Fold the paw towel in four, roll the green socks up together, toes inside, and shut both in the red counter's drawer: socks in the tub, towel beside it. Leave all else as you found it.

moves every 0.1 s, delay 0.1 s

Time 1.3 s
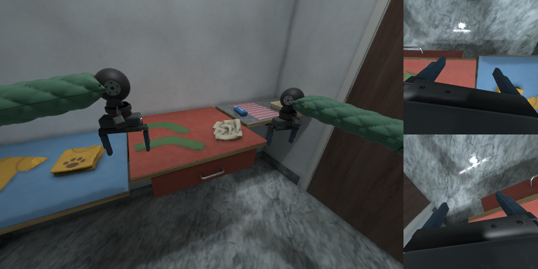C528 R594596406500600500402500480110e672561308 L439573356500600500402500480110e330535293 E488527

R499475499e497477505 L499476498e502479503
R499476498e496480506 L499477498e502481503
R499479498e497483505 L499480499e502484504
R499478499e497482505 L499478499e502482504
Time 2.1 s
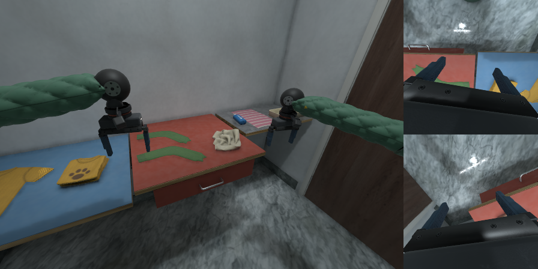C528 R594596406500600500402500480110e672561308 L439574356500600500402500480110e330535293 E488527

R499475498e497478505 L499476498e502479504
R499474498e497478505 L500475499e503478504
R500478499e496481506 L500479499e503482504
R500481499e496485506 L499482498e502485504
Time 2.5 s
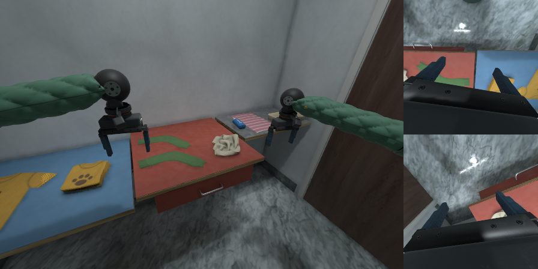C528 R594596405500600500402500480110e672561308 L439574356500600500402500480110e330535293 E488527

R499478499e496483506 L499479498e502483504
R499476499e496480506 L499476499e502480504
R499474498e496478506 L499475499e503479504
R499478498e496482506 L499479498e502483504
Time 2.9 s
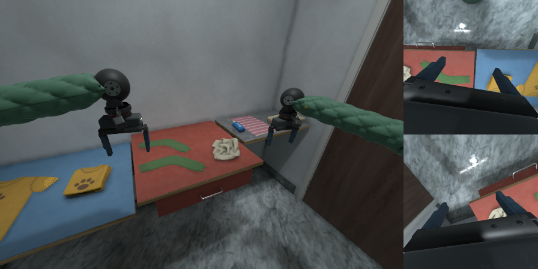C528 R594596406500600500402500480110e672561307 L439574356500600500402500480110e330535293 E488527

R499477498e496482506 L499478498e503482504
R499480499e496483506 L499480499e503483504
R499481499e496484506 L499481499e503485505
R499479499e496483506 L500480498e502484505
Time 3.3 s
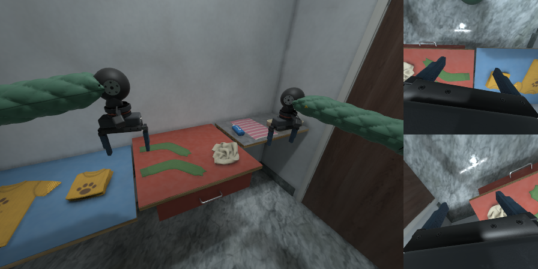C528 R594595405500600500402500480110e672561307 L439573356500600500402500480110e330534293 E488527

R499477499e496479506 L500478498e502480504
R499479498e496480506 L499480498e502481504
R499483498e497483505 L499483498e502484504
R499487498e496488506 L499488499e502490504
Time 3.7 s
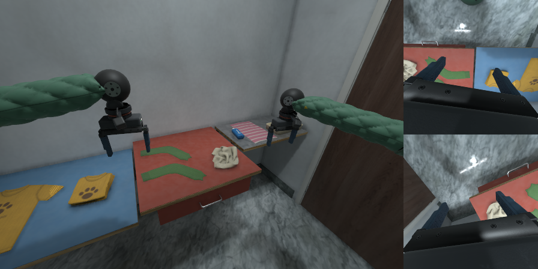C528 R594597405500600500402500480110e672561307 L439574356500600500402500480110e330535293 E488527

R500493499 L499494499
hold
hold
hold
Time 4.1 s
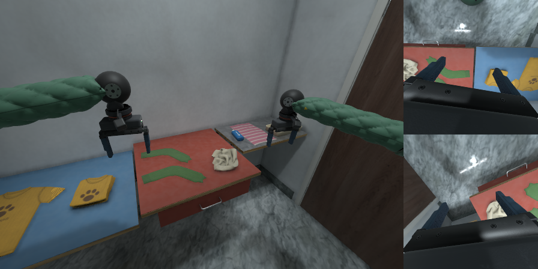C528 R595597406500600500402500480110e673561307 L439575356500600500402500480110e330535293 E488527

hold
hold
B501497501
B503492502
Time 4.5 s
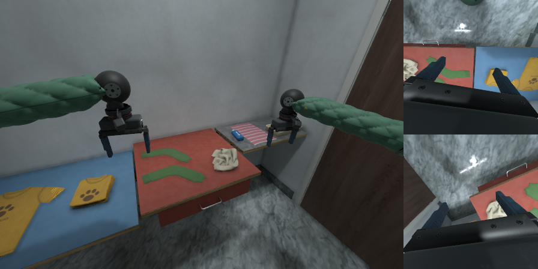C528 R594597405500600500402500480110e673561307 L439575356500600500402500480110e330535293 E488527

B506486504
B509480505
R501500500 B512475507
B514470508
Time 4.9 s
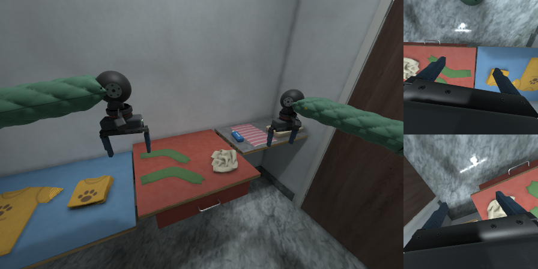C528 R595597406500600500402500480110e672561307 L439575356500600500402500480110e330535293 E488527

B516464509
B518459511
B521455512
B523451513
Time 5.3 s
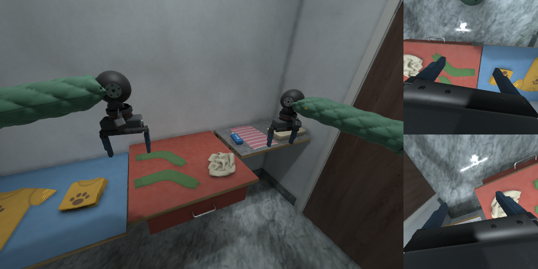C528 R595597406500600500402500480110e672561305 L439575356500600500402500480110e329535293 E488527

B523449513
B525445515
B525445515
B526442515
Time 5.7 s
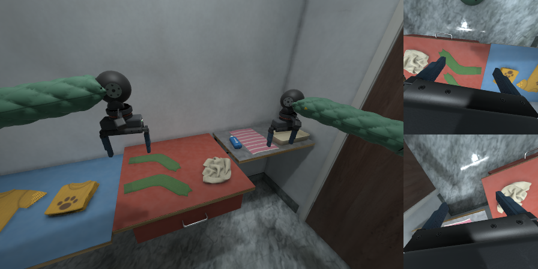C528 R595597406500600500402500480110e670561304 L439575356499600500402499480110e328535292 E488527

B527440515
B527442515
B527442515
B526444515
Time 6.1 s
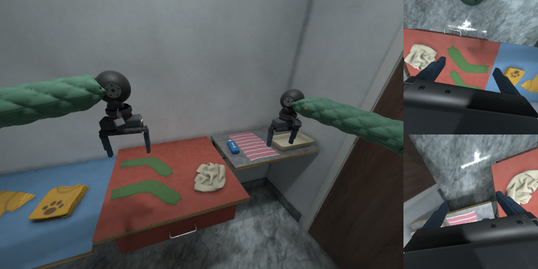C528 R594597405500600500402500480110e670561304 L439575356499600500402499480110e328535292 E488527

B525444515
B524447514
B522451513
B521454512
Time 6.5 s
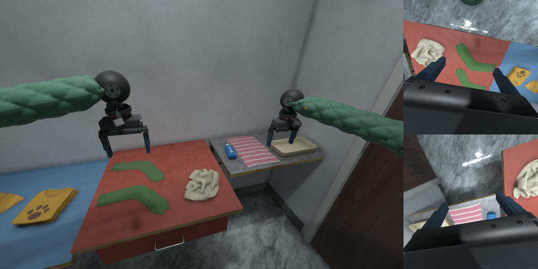C528 R594597405500600500402500480110e670561304 L438575356499600500402499480110e328535291 E488527

B520457511
B517463510
B514468509
B513472508
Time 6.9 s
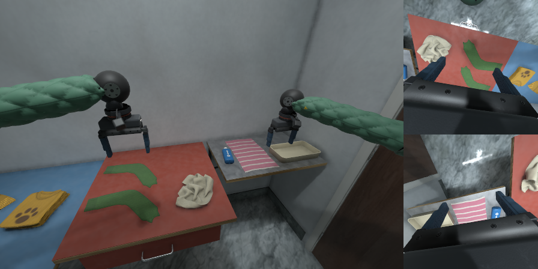C528 R594597405500600500402500480110e671561305 L438575356499600500402499480110e328535291 E488527

B510478506
B507483504
B505489502
hold
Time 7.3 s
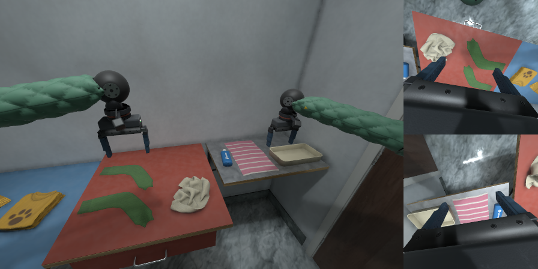C528 R594597405500600500402500480110e671561306 L438575355500600500402500480110e329535291 E488527

hold
hold
hold
hold
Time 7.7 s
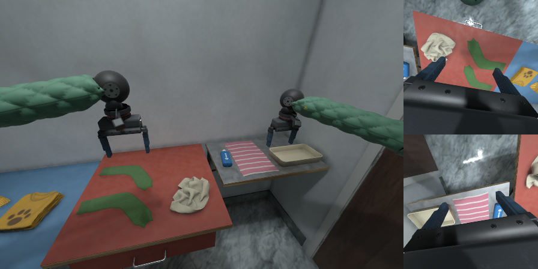C528 R594597405500600500402500480110e673561307 L438575356500600500402500480110e330535292 E488527

hold
R500499499 L500499499 E504508
E516530
E529556
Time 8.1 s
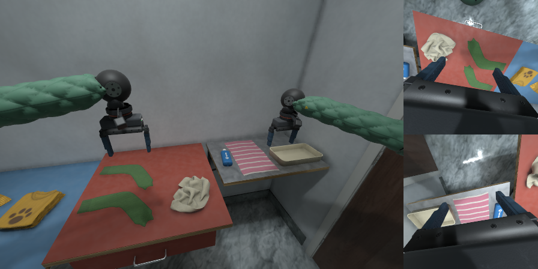C529 R596597405500600500402500481110e673561306 L439575356499600500402499481110e330535294 E488528

E536571
E531562
hold
hold
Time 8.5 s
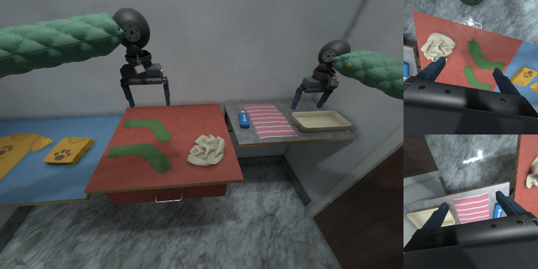C544 R619590393500600500400500494110e683554285 L457568366500600500400500494110e341529318 E496543

hold
hold
hold
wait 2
R491503498500499500494 L505504503500504500497
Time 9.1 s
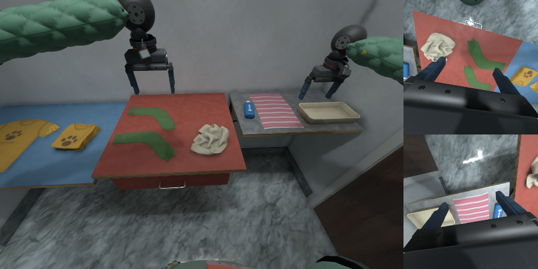C546 R622589391500600500400500496110e683553282 L460567367500600500400500496110e343528321 E497545

R482509498500498500481 L512511509500508500491
R469519497500497500500 L522521517500514500500
R459526497500496500473 L529528524500519500493
R452530495500495500500 L534533527500523500500
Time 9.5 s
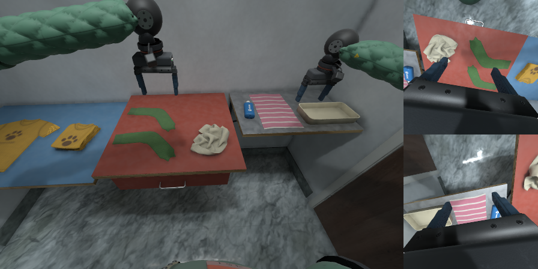C546 R615593391500600500400500494091e682555285 L465571371499600500400499506101e347530326 E497545

R451530495500494500486 L534533527501523499493e537518531
R452529494500494500500 L534533526501523499500e537518529
R452528494501495500487 L534532525501523500493e538519528
R452528494501495500500 L534532525501523500500e539522527
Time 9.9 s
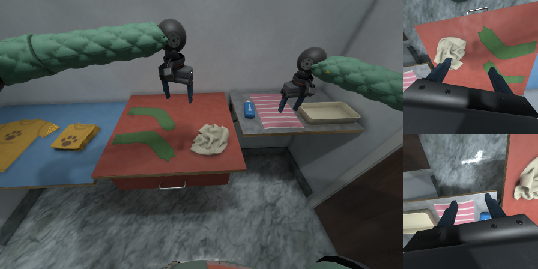C546 R596607389500600500401500486063e678560293 L479586382500600499407500538087e361537337 E497545

R455528495500495500494 L534532526501523499494e540522525
R462522496500496500500 L535532527501523499500e542521524
R474515497500498501500 L535533527501523500493e542520522
R488505498500499501500 L535532527501523500500e544520521
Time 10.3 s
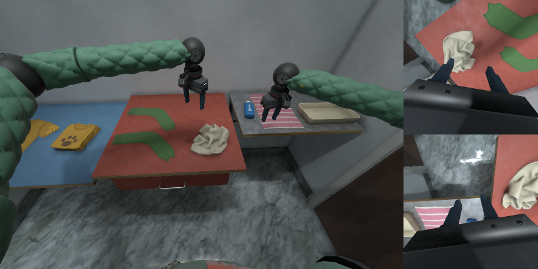C546 R578618388501600500402501479044e672565303 L494600393500600500425500566074e376544347 E497545

L535532526501523499493e544521519
R499497498e497498505 L534531526501522499500
Re497499505 L534533527501523499493
L533531527501523500500
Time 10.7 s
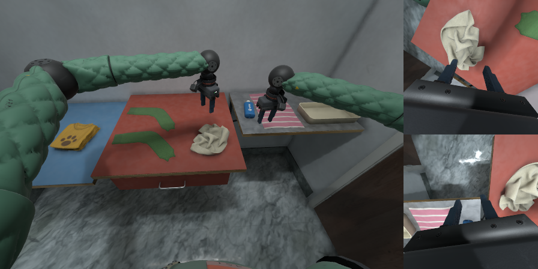C546 R575620387500600500402500478044e670566304 L509613404500600500450500587060e392550354 E497545

L534533528501523500494
L534532527501522500500
L532530526501521499497
L525523519501517499500
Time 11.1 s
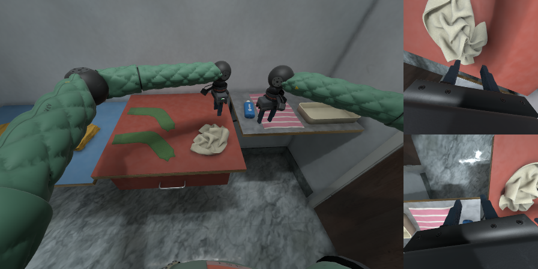C546 R575620388500600500402500478044e670565304 L523627415499600500480500598047e410559358 E497545

L516515513501512499500
L507506506501506500500
L501501502501502500500
hold
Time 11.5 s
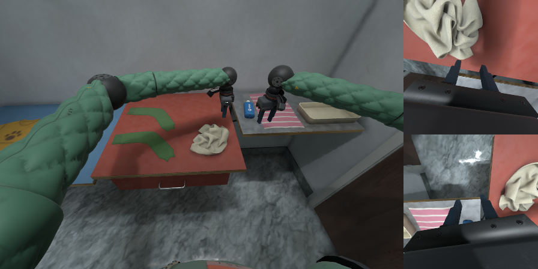C546 R575620387500600500402500478044e670565304 L531635421500600500498500600044e420563359 E497545

L499498499
hold
hold
L499497499
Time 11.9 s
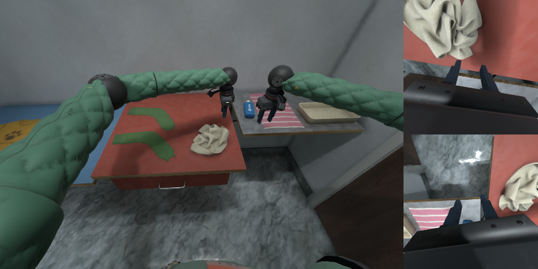C546 R575620387500600500402500478044e670565304 L531635422500600500499500600044e421563359 E497545

R499497498 L499496498
hold
hold
hold
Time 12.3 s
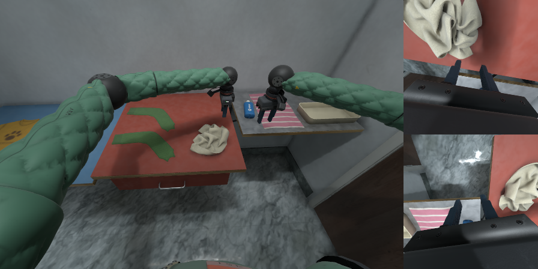C546 R575620387500600500402500478044e670565304 L531634421500600500499500600044e421563359 E497545

L499507499e512507501
L500517498e512512500
L501530498e514521499
L501540498e515527498
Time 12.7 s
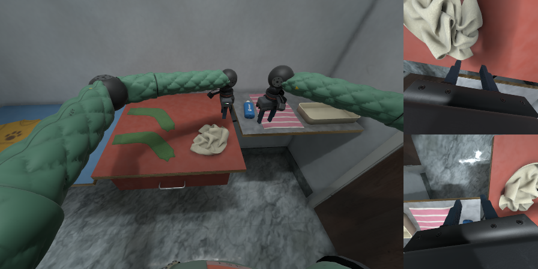C546 R575620387500600500402500478044e670565304 L532638421500600500499500600044e421565359 E497545

L501541498e516525498
L501536498
L500526498
L499521498
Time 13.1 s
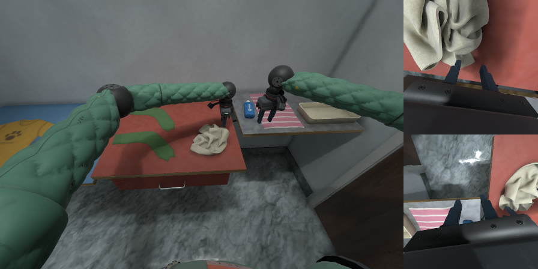C546 R575620387500600500402500478044e670565304 L532654421500600500499500600044e424572358 E497545

L499516498
L499512499
L499507499
hold
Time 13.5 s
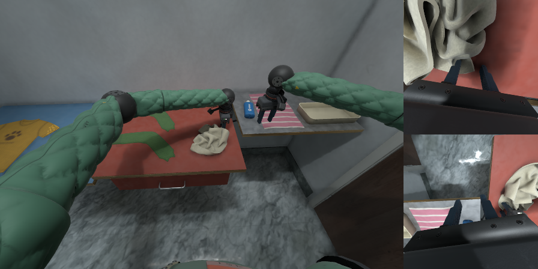C546 R575620387500600500402500478044e670565304 L532662421500600500499500600044e425577358 E497545

L499502499500500500500
hold
hold
L499501499
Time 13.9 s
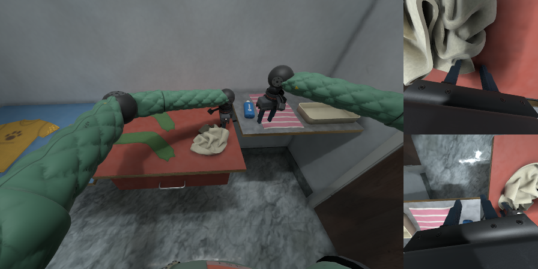C546 R575620388500600500402500478044e670565305 L532662421500600499499501600044e426578358 E497545

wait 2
L499500499501500500460
L499500499501500500460
L499501499501500500460
hold
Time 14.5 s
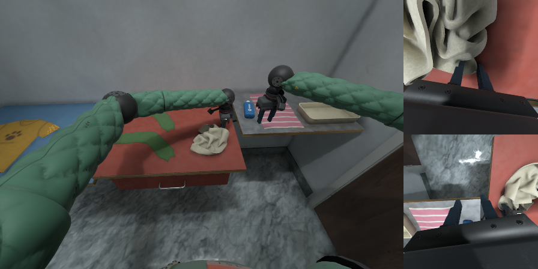C546 R575620388500600500402500478044e670565304 L533662421500600499499501600019e426578358 E497545

hold
hold
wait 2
L498492501
L497482502
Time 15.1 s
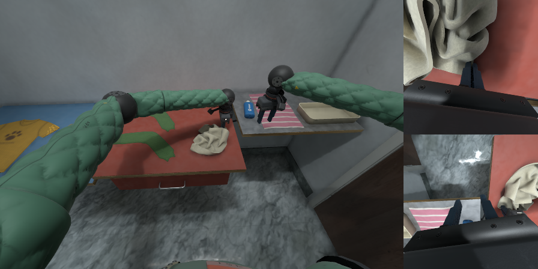C546 R575620388500600500402500478044e670565305 L533662421500600500499500600003e425578358 E497545

L496468503e504487503
L495458503e503480504
L494452505e503478504
L493452508e503479503
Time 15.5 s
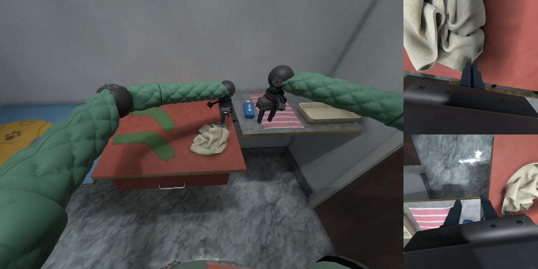C546 R575620387500600500402500478044e670565304 L531649422500600500499500600003e423571358 E497545

L490455513
L488460517
L484461522
L483464523
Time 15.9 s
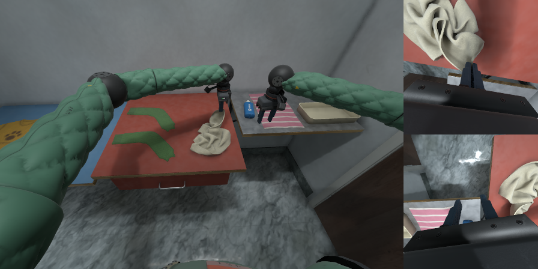C546 R575620387500600500402500478044e670565304 L527632429500600500499500600003e421562360 E497545

L481464526
L481465525e510486501
L480466525e514485503
L480467525e513487501
